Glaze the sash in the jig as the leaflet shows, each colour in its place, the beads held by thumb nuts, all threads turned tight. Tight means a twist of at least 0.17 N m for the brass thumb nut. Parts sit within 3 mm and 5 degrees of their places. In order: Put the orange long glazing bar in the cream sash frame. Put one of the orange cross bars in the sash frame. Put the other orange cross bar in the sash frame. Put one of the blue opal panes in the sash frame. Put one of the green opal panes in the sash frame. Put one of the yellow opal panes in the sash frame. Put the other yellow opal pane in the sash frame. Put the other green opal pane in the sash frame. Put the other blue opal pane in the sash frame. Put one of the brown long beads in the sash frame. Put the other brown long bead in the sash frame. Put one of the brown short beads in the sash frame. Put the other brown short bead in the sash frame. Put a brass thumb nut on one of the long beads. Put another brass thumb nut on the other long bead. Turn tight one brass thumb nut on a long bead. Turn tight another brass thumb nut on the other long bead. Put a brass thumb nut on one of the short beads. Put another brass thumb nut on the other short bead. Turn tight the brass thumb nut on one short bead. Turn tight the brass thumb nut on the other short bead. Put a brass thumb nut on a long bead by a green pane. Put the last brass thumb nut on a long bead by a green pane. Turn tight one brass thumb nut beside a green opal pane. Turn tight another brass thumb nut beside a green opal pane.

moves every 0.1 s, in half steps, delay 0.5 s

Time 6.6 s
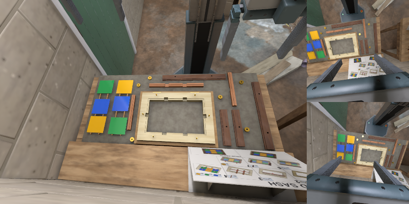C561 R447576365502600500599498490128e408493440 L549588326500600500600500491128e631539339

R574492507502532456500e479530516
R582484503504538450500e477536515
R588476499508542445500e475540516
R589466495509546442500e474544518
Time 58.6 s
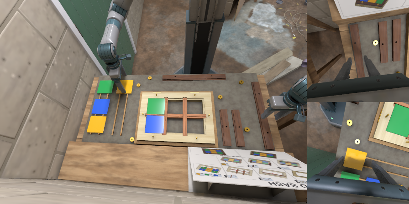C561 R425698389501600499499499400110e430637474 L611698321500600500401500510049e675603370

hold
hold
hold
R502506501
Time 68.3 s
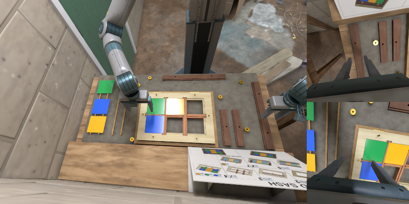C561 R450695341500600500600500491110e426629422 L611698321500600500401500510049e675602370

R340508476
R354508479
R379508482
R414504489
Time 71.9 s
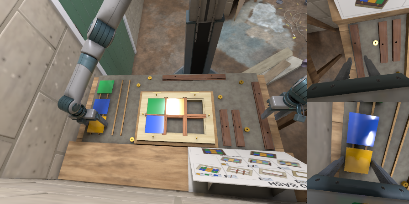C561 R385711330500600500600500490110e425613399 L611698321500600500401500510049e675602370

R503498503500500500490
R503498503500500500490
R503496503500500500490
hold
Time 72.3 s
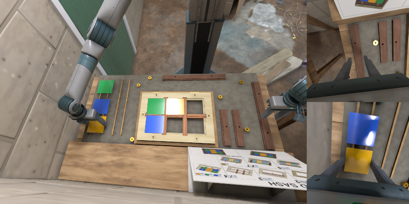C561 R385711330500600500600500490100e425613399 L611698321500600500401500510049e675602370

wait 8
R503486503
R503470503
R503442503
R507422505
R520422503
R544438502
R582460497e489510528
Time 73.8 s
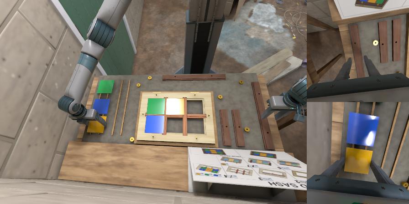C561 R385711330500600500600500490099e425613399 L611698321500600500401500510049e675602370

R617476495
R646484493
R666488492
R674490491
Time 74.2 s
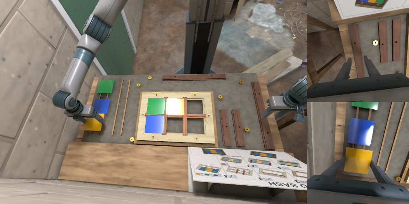C561 R387700330499600500600500490099e420613406 L611698321500600500401500510049e675602370

R677492490
R677496490
R677498490
R677502490
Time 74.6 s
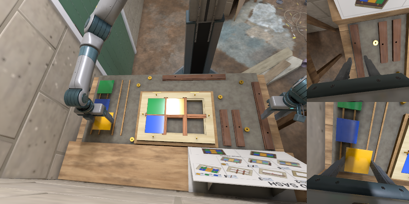C561 R401696329499600500600501490099e419616412 L611698321500600500401500510049e675603370

R676504492
R676506492
R674508491
R675510489
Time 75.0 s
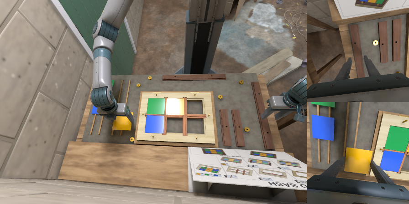C561 R429695327499600500600501490099e425623412 L611698321500600500401500510049e675603370

R671510490
R655510490
R631508494
R591506496
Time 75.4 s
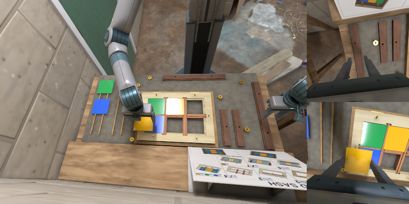C561 R461696324500600500600500490099e436630407 L611698321500600500401500510049e675603370

R556502500
R525500501
hold
hold
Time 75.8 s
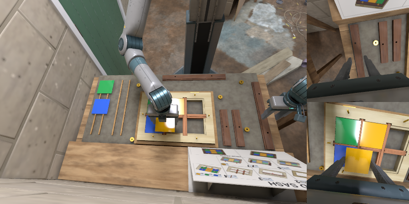C561 R488698322500600500600500490099e452636400 L611698321500600500401500510049e675603370

hold
hold
hold
R497498501
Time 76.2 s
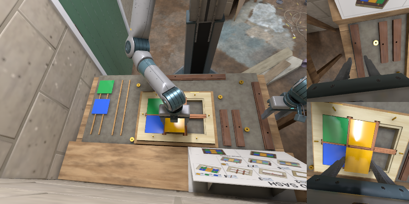C561 R498699321500600500600500490099e460637398 L611698321500600500401500510049e675603370

R496500500
hold
hold
hold
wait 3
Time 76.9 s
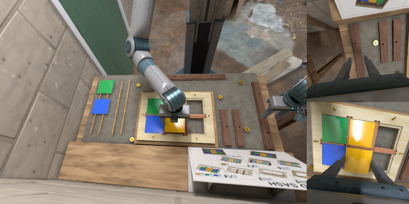C561 R498699321500600500600500490099e460637398 L611698321500600500401500510049e675603370

R499504504
R499512504
R499520504
R499524502
R499522502
R499520502
R499514502
R499508502
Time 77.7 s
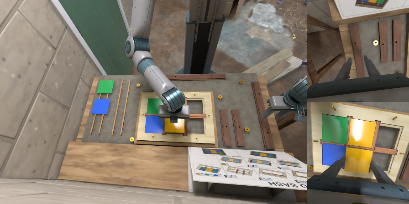C561 R497700321500600500600500490099e460638398 L611698321500600500401500510049e675603370

hold
R499500502
hold
hold
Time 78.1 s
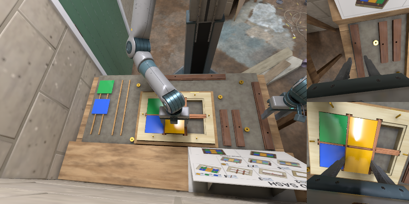C561 R497704321500600500600500490099e461638398 L611698321500600500401500510049e675603370

hold
R500498500
hold
R500498500500500500511
hold
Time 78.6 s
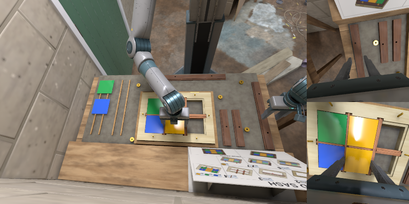C561 R497706321500600500600500490099e461639399 L611698321500600500401500510049e675603370

hold
hold
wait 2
R499486502
R499472504
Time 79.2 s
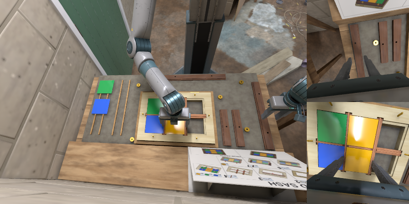C561 R498706321500600500600500490110e461638398 L611698321500600500401500510049e675603370

R493454506498504499500e483488494
R485444511500512500500
R460452528500532500500
R436468546500554500500
R404484566500578500500
R382488581500596500500
R367490591500608500500
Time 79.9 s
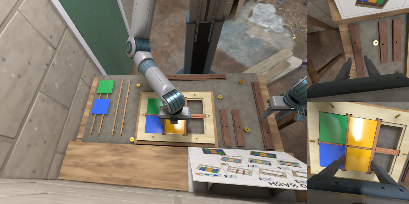C561 R498703321500600500600500490110e460638398 L611698321500600500401500510049e675603370

R361492595500614500500
R359492596500618500500
R360494594500618500500
R359496596502618501500e468512601
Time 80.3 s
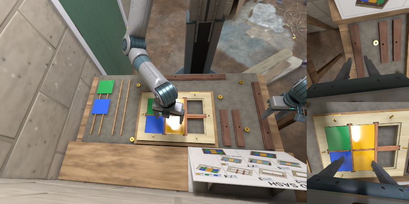C561 R489696327500600500594500466110e454639405 L611699321500600500401500510049e675602370

R359498596502616501500e441490600
R359500596502616501500e434478597
R360500594502616501500e452482593
R361502595500618500500e480496587
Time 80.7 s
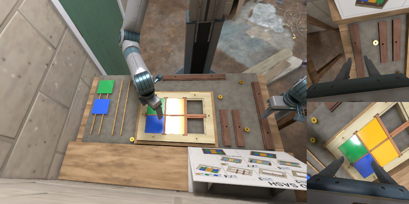C561 R467695342501600499556499417110e446644423 L611698321500600500401500510049e675602370

R361504595500618500500
R361506595501616503500
R361508595501616503500
R363510596502616501500
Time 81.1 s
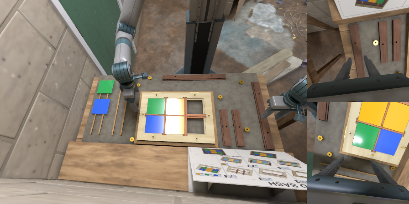C561 R448695355501600499501499400110e439644441 L611698321500600500401500510049e675603370

R366512595502614501500e517508530
R379512587502604501500e511506517
R397510574501588503500
R427508552501562503500
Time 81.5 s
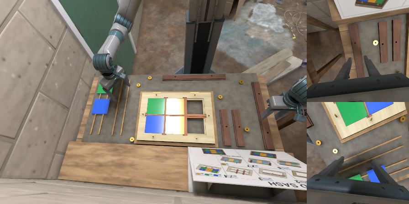C561 R422695372501600499433500426110e437644455 L611698321500600500401500510049e675603370

R456504532501538503500
hold
hold
hold
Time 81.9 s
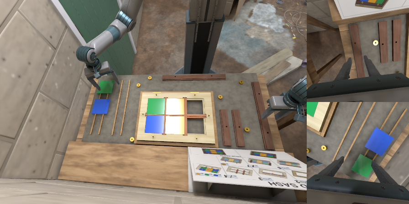C561 R400697387501600499402501480110e440646461 L611698321500600500401500510049e675603370

R501498503
hold
hold
hold
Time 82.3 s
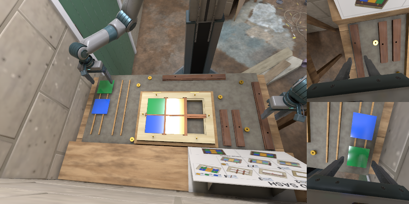C561 R390698394500600499400501509110e440646462 L611698321500600500401500510049e675603370

hold
R502498501
hold
R504498501
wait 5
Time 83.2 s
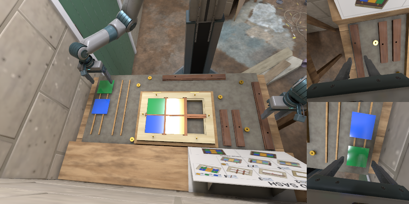C561 R390698394500600500400500509110e440646462 L611698321500600500401500510049e675603370

hold
R501506498
R501516496
R501532496
R501542498
R502548501
R502548501
R502540501
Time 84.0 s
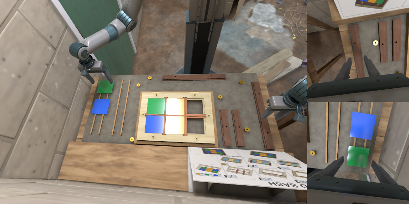C561 R391698394500600500400500509110e441646462 L611698321500600500401500510049e675603370

R502528501
R502516501
R500508500
hold
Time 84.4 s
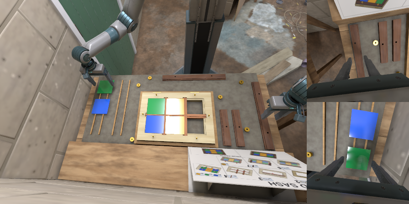C561 R391705393500600500400500509110e442647461 L611698321500600500401500510049e675603370

hold
hold
R501498503500500500460
R501498503500500500460
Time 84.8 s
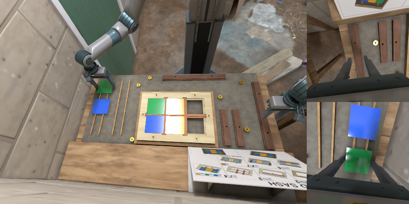C561 R391711393500600500400500509110e443648460 L611698321500600500401500510049e675603370

R501498503500500500460
R501498503500500500490
R501498503500500500490
R501498503500500500490
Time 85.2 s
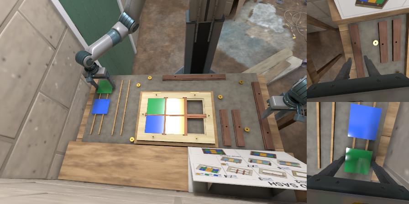C561 R391711393500600500400500509110e444648460 L611698321500600500401500510049e675603370

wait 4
R501488503
R501472503e489494502
R502444501e483490504
R504422500500498500500
R518424492500488500500
R537440482500476500500
R569464464500454500500
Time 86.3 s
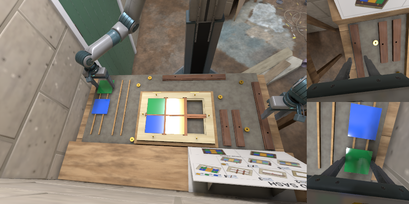C561 R391711394500600500400500509099e444648460 L611698321500600500401500510049e675603370

R599478448500434500500
R627488435501416498500e499500487
R642490425501406498500e496498477
R649492422501400498500e491496467
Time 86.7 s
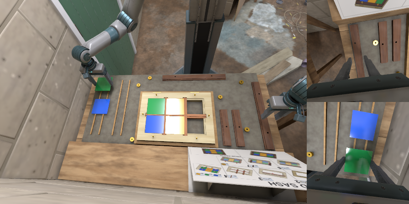C561 R391701393500600500400500508099e441647461 L611698321500600500401500510049e675603370

R653492419499398497500e471482457
R654492419499398497500e467480445
R654494421499398497500e477482429
R654496421499398497500e496492415
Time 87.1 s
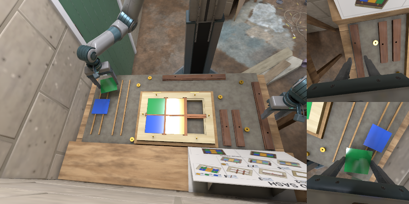C561 R405697385499600500403499476099e441647461 L611698321500600500401500510049e675603370

R654498419499398497500e511496404
R653498419501398498500
R653498419501400498500
R653500419501400498500
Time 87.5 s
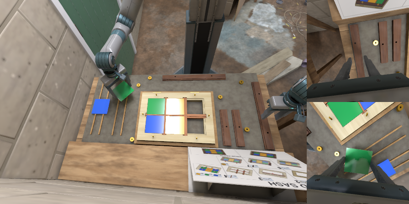C561 R429696372499600500431499428099e438645455 L611698321500600500401500510049e675603370

R653502419499398497500
R653504419499398497500
R651504418498398499500
R651504418498398499500
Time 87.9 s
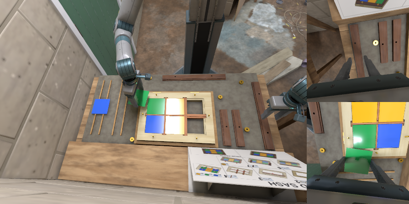C561 R453696359499600500481500402099e438644441 L611698321500600500401500510049e675603370

R651506418498400499500
R650506420499400497500
R647506421499402497500
R633506431498410499500
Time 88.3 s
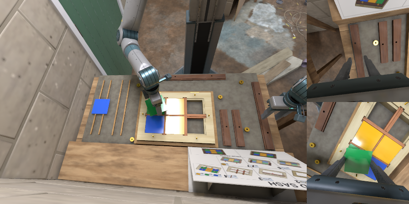C561 R475696347499600501531501405099e445643422 L611698321500600500401500510049e675603370

R612504442498424499500
R578502459498446499500
R548500475498468499500e535478460
hold
